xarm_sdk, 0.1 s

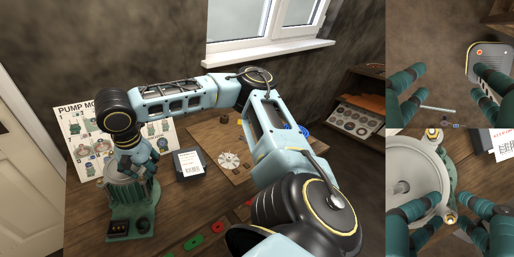R 416 -206 193, 10 -14 -98, -80 -60 0, 18, tips 18 -17 131, 19 17 131, -19 17 131, -19 -17 132. L 303 400 241, 0 0 -100, 0 -100 0, 56, tips 19 36 131, 19 -36 131, -19 -37 131, -19 36 131. Base. Head -49 37. Camera 109 -65 575, 52 -60 -61, -76 -65 0
right.set_servo_cartesian([416.1, -205.9, 192.8, 179.9, -10.0, -53.0])
right.set_gripper_position(136)
right.move_thumb(18.5, -17.3, 130.9)
right.move_index(18.6, 16.8, 131.0)
right.move_middle(-18.6, 17.4, 131.0)
right.move_ring(-18.6, -16.9, 131.5)
left.set_servo_cartesian([303.1, 400.4, 241.2, 179.8, -0.2, 0.2])
left.set_gripper_position(428)
left.move_thumb(18.8, 36.0, 131.0)
left.move_index(18.6, -36.4, 130.9)
left.move_middle(-18.6, -36.5, 130.9)
left.move_ring(-18.6, 36.3, 131.0)
base.move(0.0, 0.0, 0.0)
head.move(-49.4, 37.5)

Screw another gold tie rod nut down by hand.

right.set_servo_cartesian([418.3, -203.7, 188.7, 179.8, -9.9, -42.2])
right.move_thumb(18.5, -18.0, 131.0)
right.move_index(18.6, 17.2, 131.0)
right.move_middle(-18.6, 17.9, 131.1)
right.move_ring(-18.6, -17.4, 131.4)
left.set_servo_cartesian([303.1, 400.2, 241.1, 179.8, -0.2, 0.1])
left.set_gripper_position(427)
left.move_thumb(18.8, 36.2, 131.0)
left.move_index(18.6, -36.6, 130.9)
left.move_middle(-18.6, -36.7, 130.9)
left.move_ring(-18.6, 36.1, 131.0)
base.move(0.0, 0.1, 0.0)
head.move(-49.3, 37.5)
